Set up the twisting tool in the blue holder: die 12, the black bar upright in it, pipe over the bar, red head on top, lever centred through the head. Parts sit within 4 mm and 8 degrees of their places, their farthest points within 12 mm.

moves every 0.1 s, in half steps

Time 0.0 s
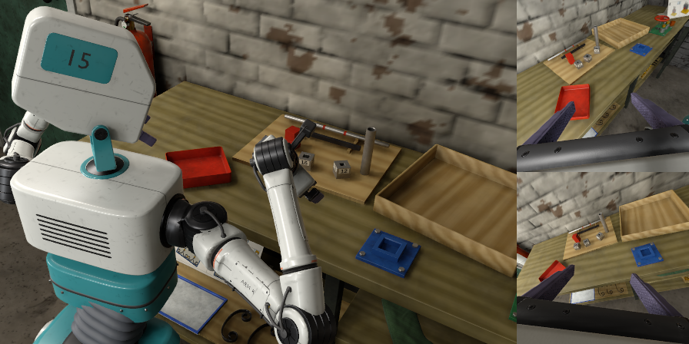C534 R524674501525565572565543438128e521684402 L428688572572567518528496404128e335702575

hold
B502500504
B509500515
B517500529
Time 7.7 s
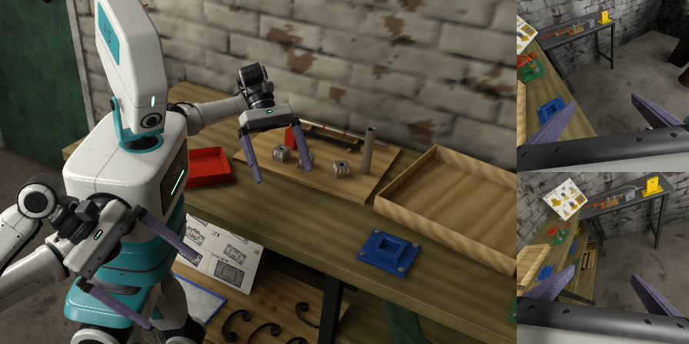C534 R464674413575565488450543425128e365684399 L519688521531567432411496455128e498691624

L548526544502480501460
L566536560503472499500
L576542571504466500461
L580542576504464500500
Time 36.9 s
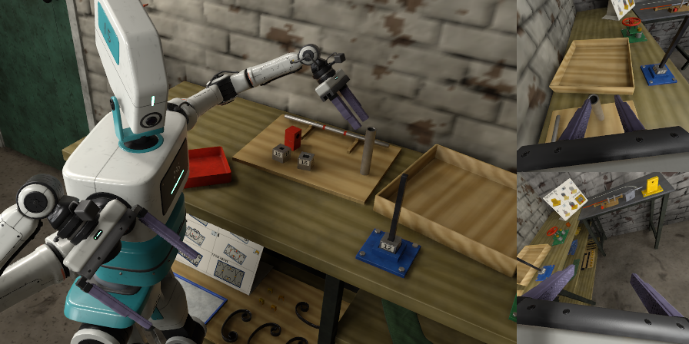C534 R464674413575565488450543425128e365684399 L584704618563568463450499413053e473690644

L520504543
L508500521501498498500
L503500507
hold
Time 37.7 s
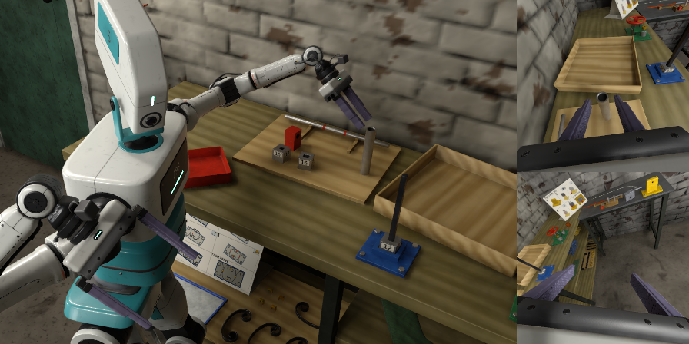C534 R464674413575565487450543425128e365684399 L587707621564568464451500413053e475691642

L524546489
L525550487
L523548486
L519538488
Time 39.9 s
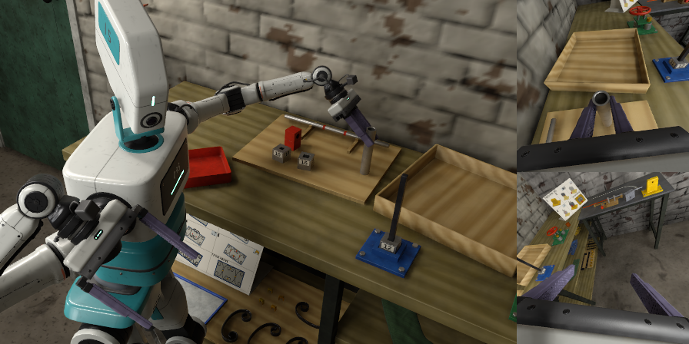C534 R464674413575565487450543425128e365684399 L595721618563568464451500413030e480697639

L501448498
L505436489
L512432474
L521432452
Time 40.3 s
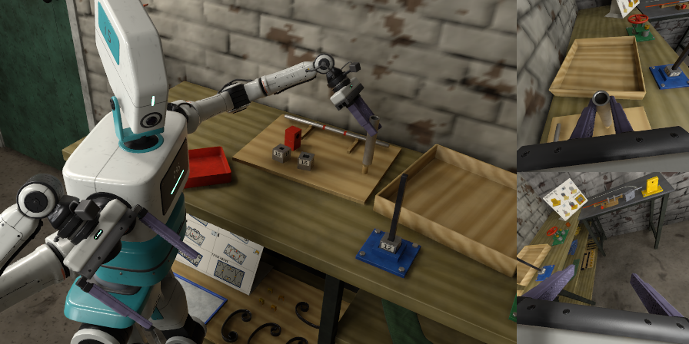C534 R464674413575565487450543425128e365684399 L596709615563568464451500413030e484693636

L531434432
L536436421
L535434418
L531434418
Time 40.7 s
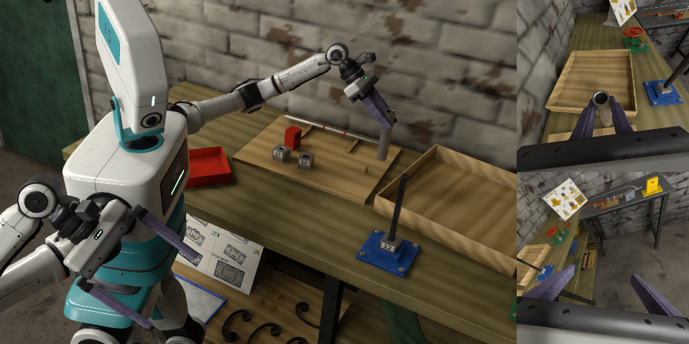C534 R464674413575565487450543425128e365684399 L603695599563569464451500413030e496688627

L525434419
L519436417
L512436418
L504436418
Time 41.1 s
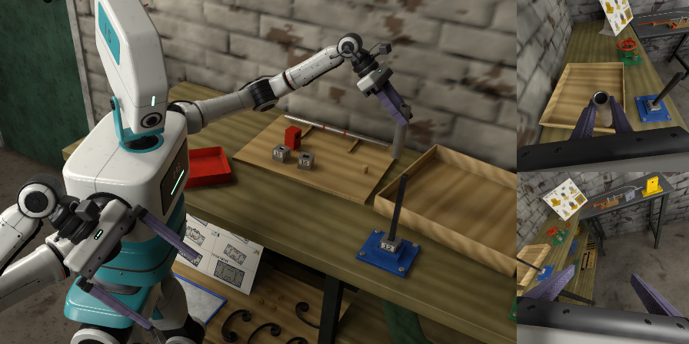C534 R464674413575565487450543425128e365684399 L607681581563568464451500413030e505680615

L496436417
L488434417
L483436418
L476436419
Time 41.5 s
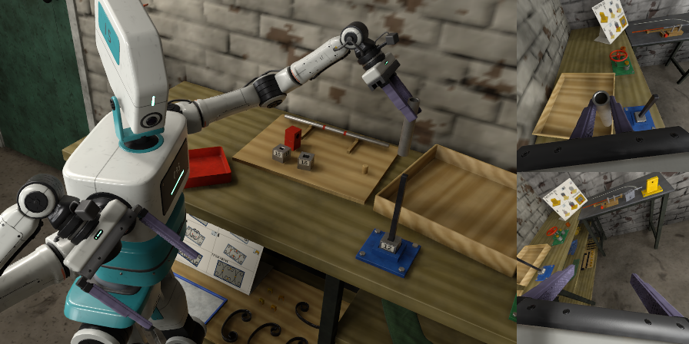C534 R464674413575565487450543425128e365684399 L605667563564568464451500413030e510671606

L469436417
L467436418
L466438422
L472450435
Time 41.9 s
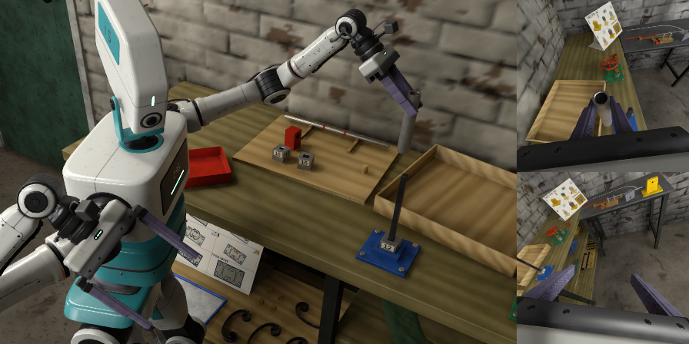C534 R464674413575565487450543425128e365684399 L599654545564568464451500413030e511662596

L480466457
L489482476
L497490493498500499500
hold
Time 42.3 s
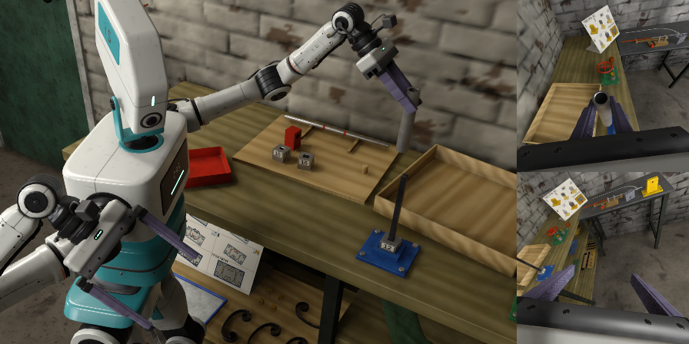C534 R464674413575565487450543425128e365684399 L596649539564568464451500413030e511659592

hold
hold
L497500489
L499504476
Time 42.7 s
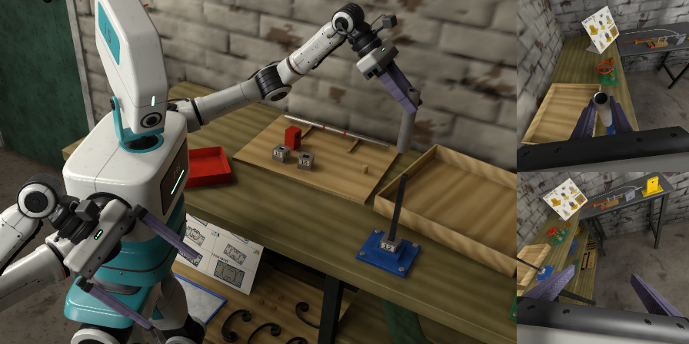C534 R464674413575565487450543425128e365684399 L596650537564568464451500413030e511659592

L500508455
L501512442
L499518445
L499524457
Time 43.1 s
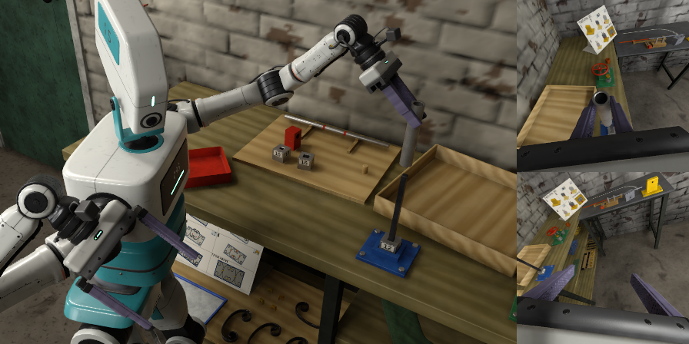C534 R464674413575565487450543425128e365684399 L596653526564568464451500413030e513660586

L499528476
L499532490
L498534499
L497542501
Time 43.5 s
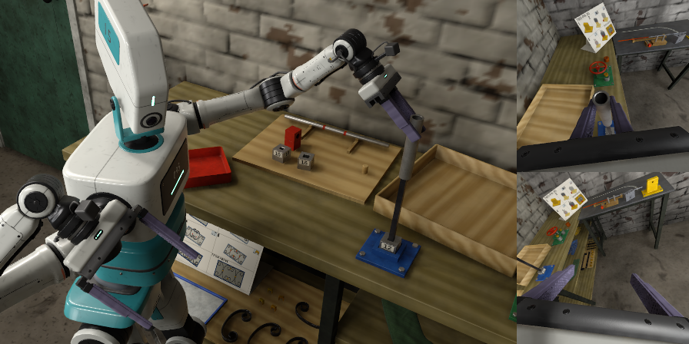C534 R464674413575565488450543425128e365684399 L596661523564568464451500413030e514665587

L499560502
L500578500
L500588500
L497592501
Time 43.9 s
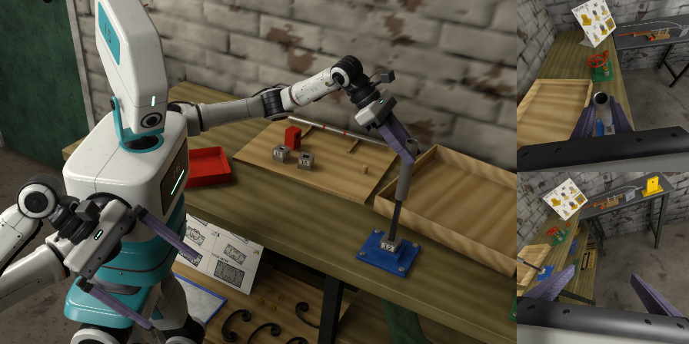C534 R464674413575565488450543425128e365684399 L596679524564568464451500413030e514676593

L497592501
L500594500
L500594500
L497592501e490556515
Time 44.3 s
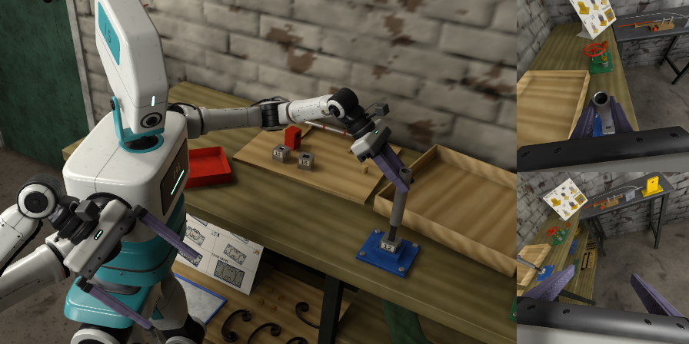C534 R464674413575565488450543425128e365684399 L596697523564568464451500413030e513689599

L499580502
L498564499
L498538499
L499516502502500501500
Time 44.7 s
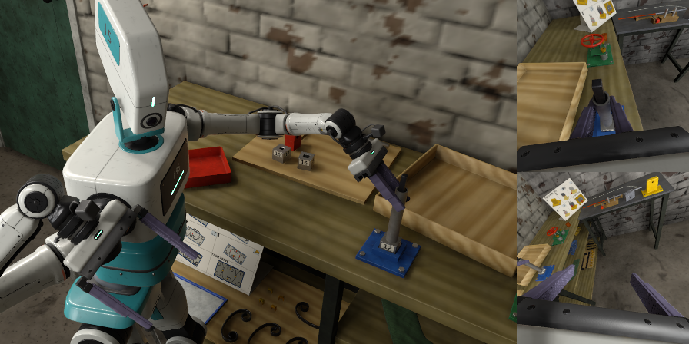C534 R464674413575565488450543425128e365684399 L596712523564568464451500413030e511697602

L499502502
hold
hold
L500502500500500500519
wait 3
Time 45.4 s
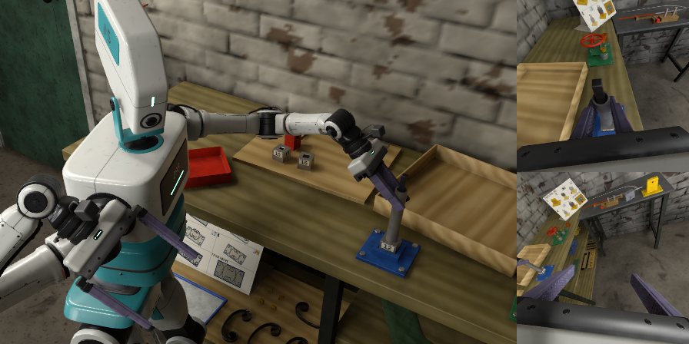C534 R464674413575565487450543425128e365684399 L596712524564568464451500413030e511697602

hold
hold
hold
hold
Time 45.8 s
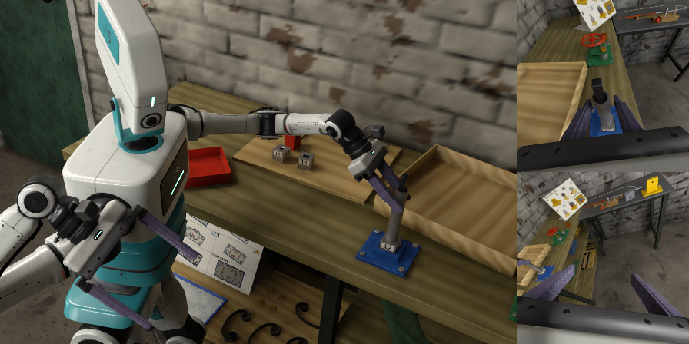C534 R464674413575565487450543425128e365684399 L596712524564568464451500413049e511697602

L490496505
L477492514
L459486528
L445482543500500500514
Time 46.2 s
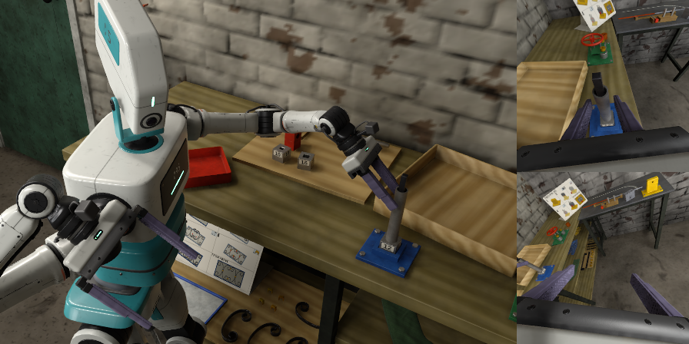C534 R464674413575565488450543425128e365684399 L591710527564568464451500413049e509698606

L443482561500502500500
L445486576
L451492590498504499500
L455494597
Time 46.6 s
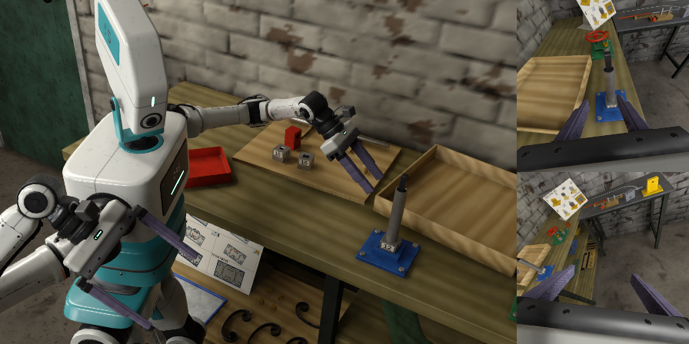C534 R464674413575565488450543425128e365684399 L579707542564567463450500414063e498697623

L458496601500504500500
L458496601500506500500
L459498602498506499500
L459498602498504499500
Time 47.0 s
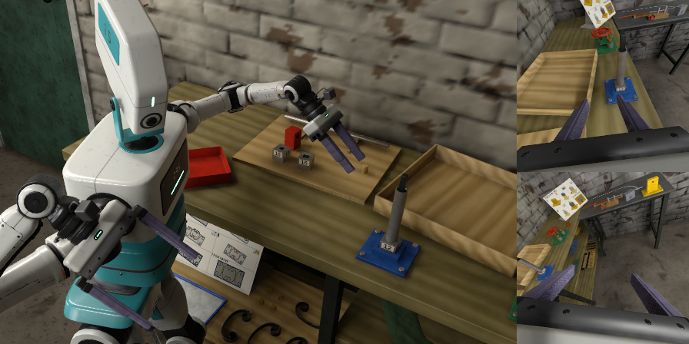C534 R464674413575565488450543425128e365684399 L570707565564566460447500415063e479693640

L461500600498504499500
L459502599498504499500
L459506599500504500500
L459510599500504500500
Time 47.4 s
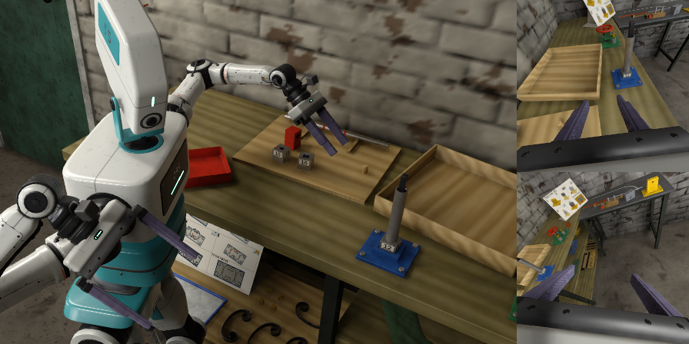C534 R464674413575565488450543425128e365684399 L561707587563565457444500417063e453678650

L461514600498504499500e408440504
L461516600498504499500
L461520600499504497500
L460526598499506497500
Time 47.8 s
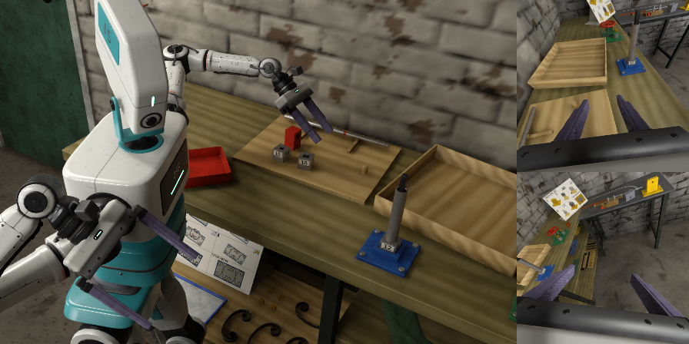C534 R464674413575565488450543425128e365684399 L552711609563563455442500419063e435668650

L461528596
L461532596500504500500
L459534595500506500500
L459534595498506499500
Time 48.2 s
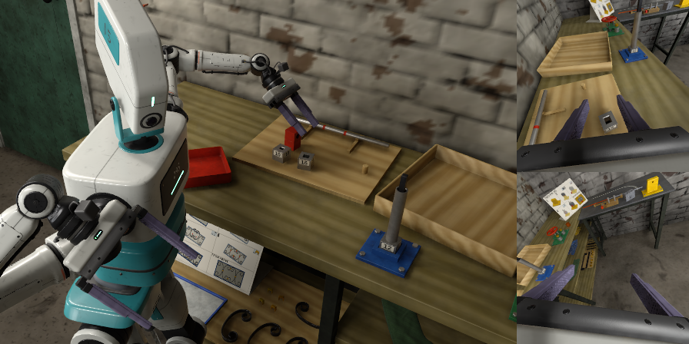C534 R464674413575565488450543425128e365684399 L544717630562562452439500421063e428670650

L461534596
L462534594501504498500
L464534591501504498500
L466532585500504500500
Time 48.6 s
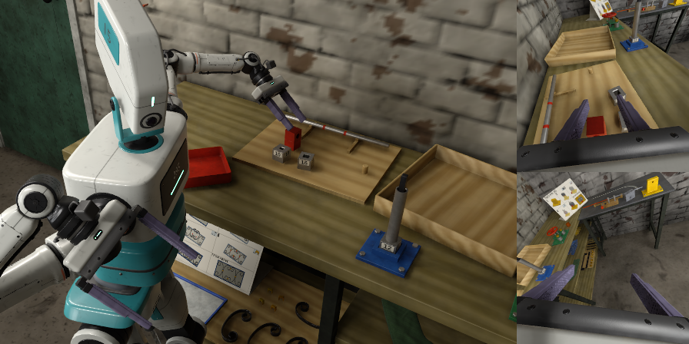C534 R464674413575565488450543425128e365684399 L535725651562560449437500423063e428673650

L474522564
L484514540500502500500
L494506517
hold
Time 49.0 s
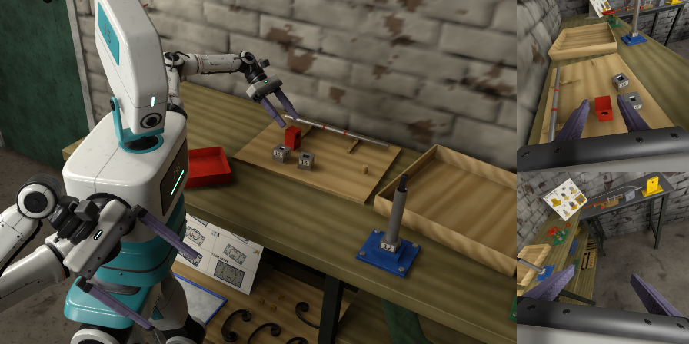C534 R464674413575565488450543425128e365684399 L531728660561560448435500424063e431675651

L500500500
hold
L500502500
L507514497
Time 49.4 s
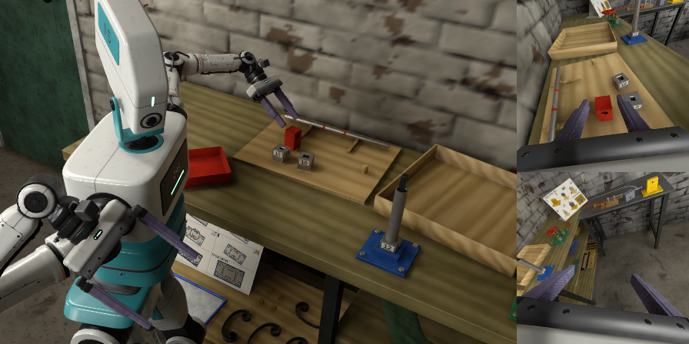C534 R464674413575565487450543425128e365684399 L531728660561560448435500424063e431675651

L513526491
L516536486
L517540485
L516534486
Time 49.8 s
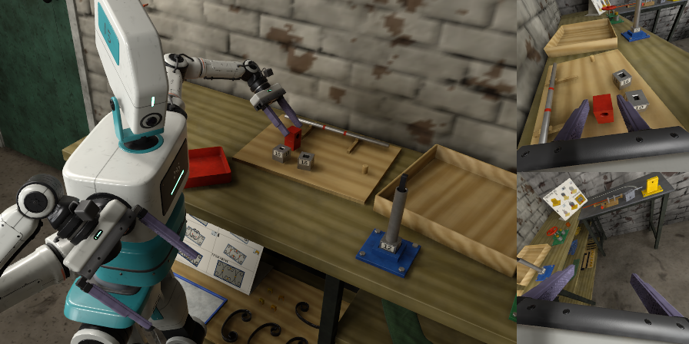C534 R464674413575565487450543425128e365684399 L535736658561560448435500424063e433677651

L513526491
L509518494
L505510496
hold
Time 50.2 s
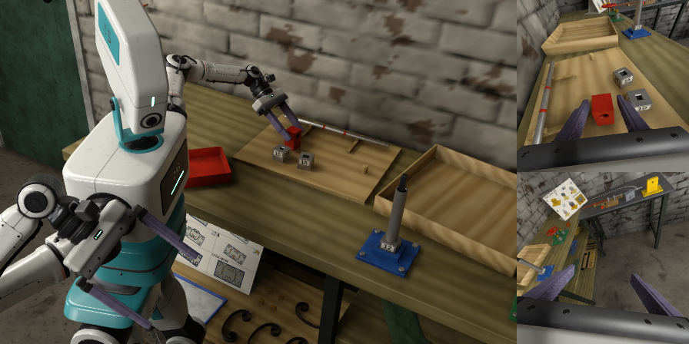C534 R464674413575565488450543425128e365684399 L536740656561560448435500424063e435678651

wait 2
L499500502500500500460
L499500502500500500460
L500500500500500500460
L500500500500500500460
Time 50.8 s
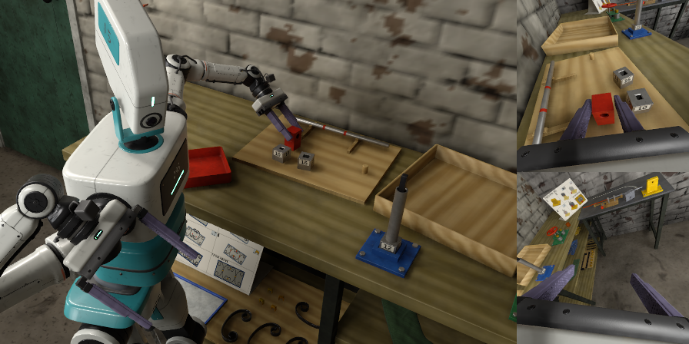C534 R464674413575565487450543425128e365684399 L536740656561560448435500424051e435678651

L498500499500500500460
hold
L500494500
L500486500
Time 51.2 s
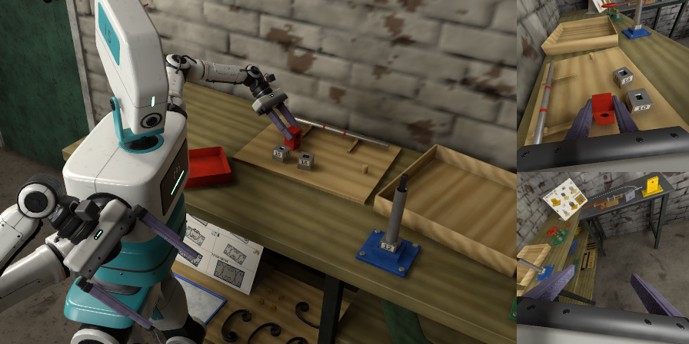C534 R464674413575565487450543425128e365684399 L536739656560561448435500424041e435677651

L503470492
L508454479e481496497
L518444460
L528440440499498497500
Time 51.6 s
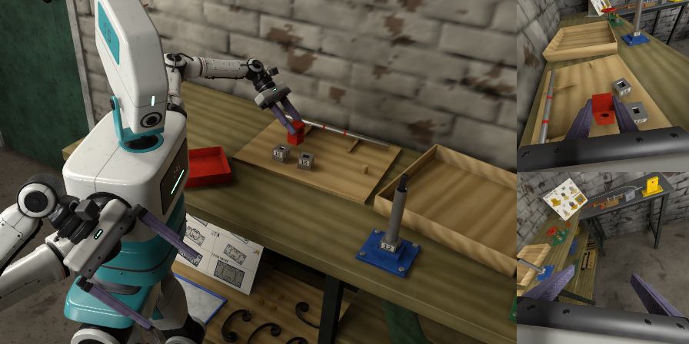C534 R464674413575565487450543425128e365684399 L539730650561561449436500424041e432676651

L533444424498496499500
L537446415
L538448413498498499500
L538448413
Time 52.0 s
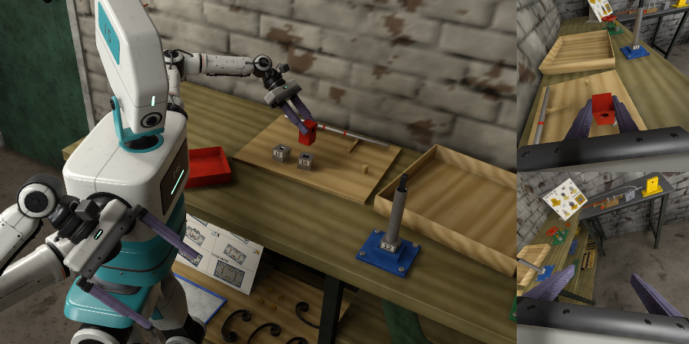C534 R464674413575565487450543425128e365684399 L547719632562561450437500422041e431673651

L538448413499498497500
L539448411499496497500
L539448411
L538446413498498499500
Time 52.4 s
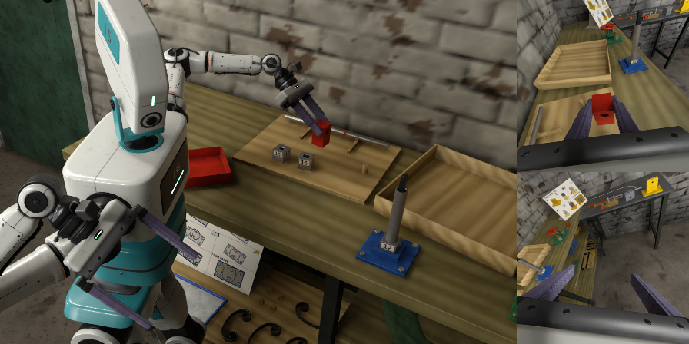C534 R464674413575565487450543425128e365684399 L556709613563561452439500421041e437672651

L538446413498498499500e556524502
L538446413498496499500e564534500
L541446412
L539448411498498499500
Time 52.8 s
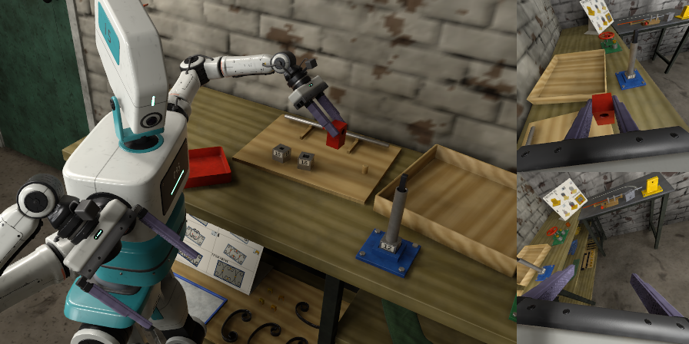C534 R464674413575565487450543425128e365684399 L563700596564561453441500420041e451678651

L538448413498498499500
L538446413498496499500
L538448413
L539448411498498496500
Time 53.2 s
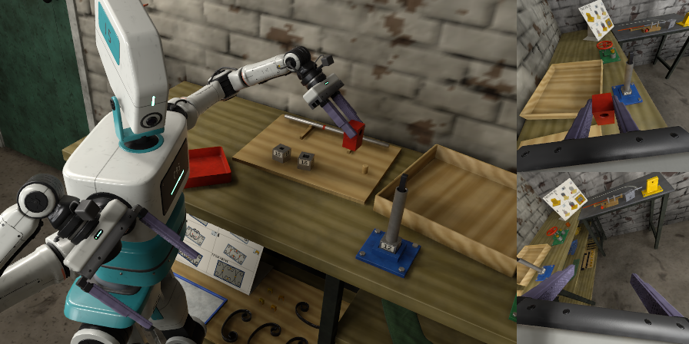C534 R464674413575565487450543425128e365684399 L573688575565561454442500418041e474686643

L539448411499498497500
L538448413498496499500
L538448413
L536450412498498499500
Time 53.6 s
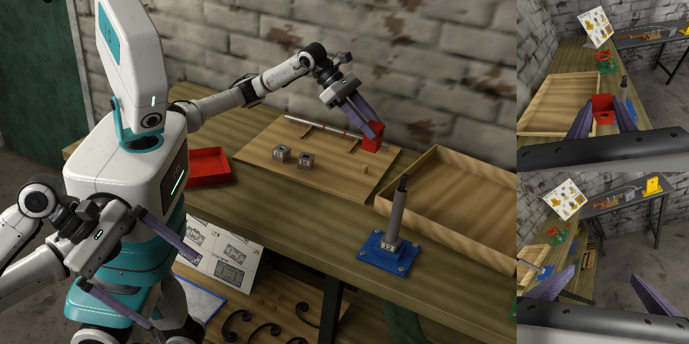C534 R464674413575565487450543425128e365684399 L582677555566561456444500417041e495685629

L534450415
L534452420499498497500
L530460434499496497500
L519470455
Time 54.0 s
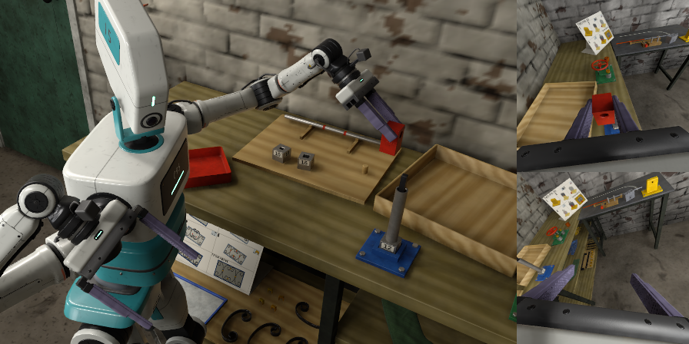C534 R464674413575565487450543425128e365684399 L589669539567561457446500416041e507678613

L508482476
L503492492
hold
hold
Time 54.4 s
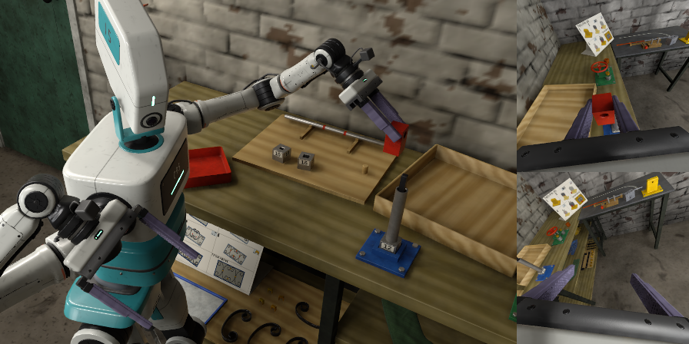C534 R464674413575565487450543425128e365684399 L590667537567560457446500416041e508676609

L497496501
hold
hold
L497494501
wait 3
L501498491
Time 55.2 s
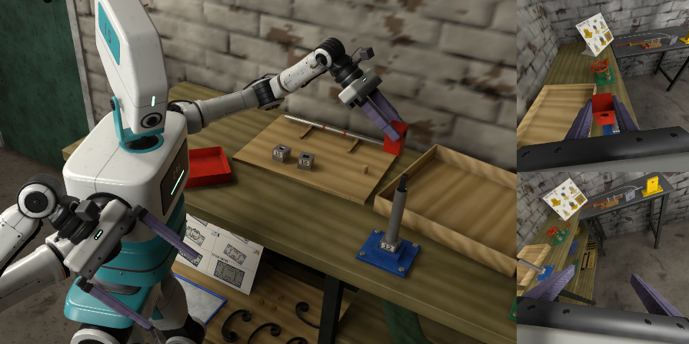C534 R464674413575565487450543425128e365684399 L590667537567560457446500416041e508676610

L506502480
L515506462
L521510452
L519514451
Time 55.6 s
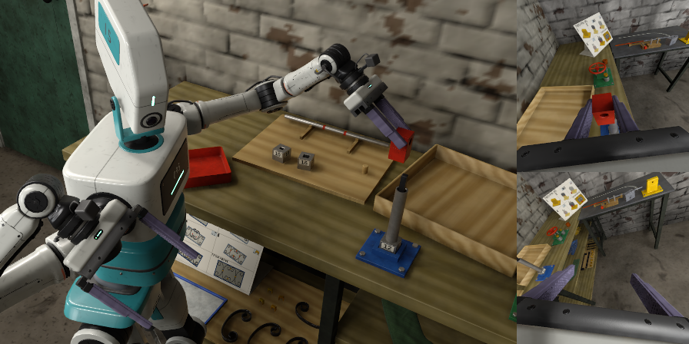C534 R464674413575565487450543425128e365684399 L593669530567560457446500416041e511676604

L516518460
L509524475
L505526489
L500526496
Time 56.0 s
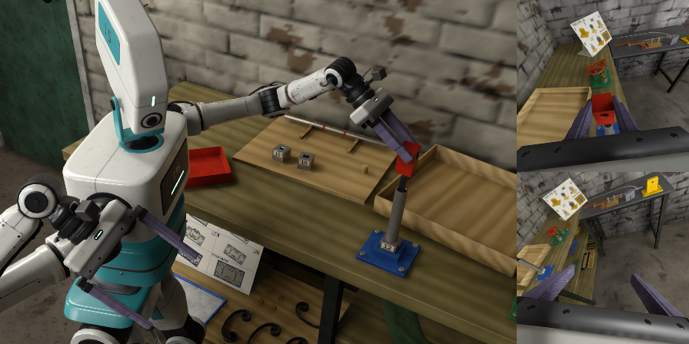C534 R464674413575565487450543425128e365684399 L596675524567560457446500416041e512678600

L498522499
L497524501
L499528502
L499528502
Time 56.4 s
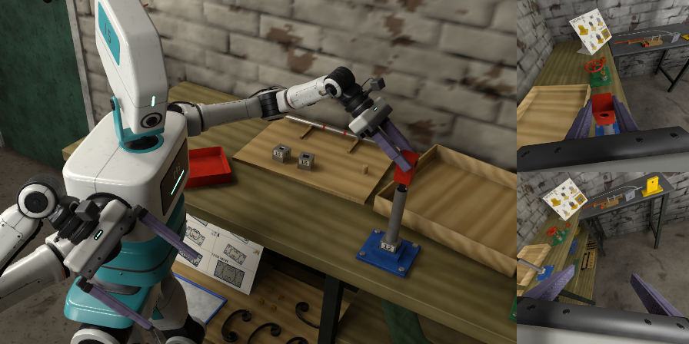C534 R464674413575565488450543425128e365684399 L596681524567560457446500416041e512682602

L497524501
L497516501
L497508501
hold
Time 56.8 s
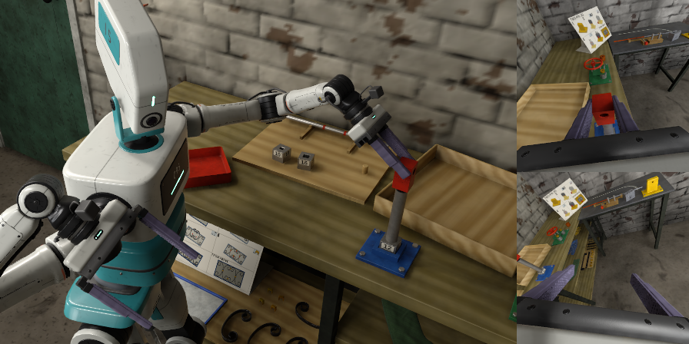C534 R464674413575565488450543425128e365684399 L596685524567560457446500416041e511684603

hold
hold
L500502500502500501518
hold
L500502500500500500500
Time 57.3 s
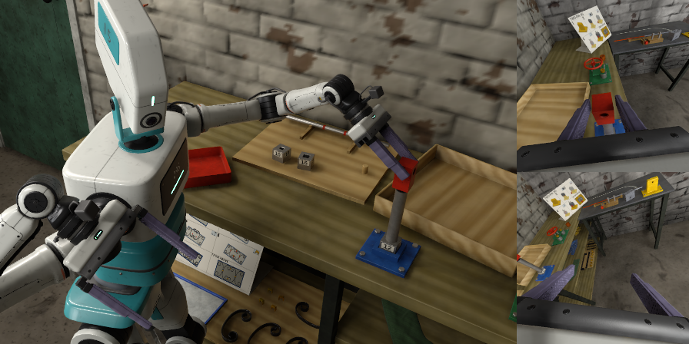C534 R464674413575565487450543425128e365684399 L596685523567560457446500416059e511684603

hold
hold
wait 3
L503502499
hold
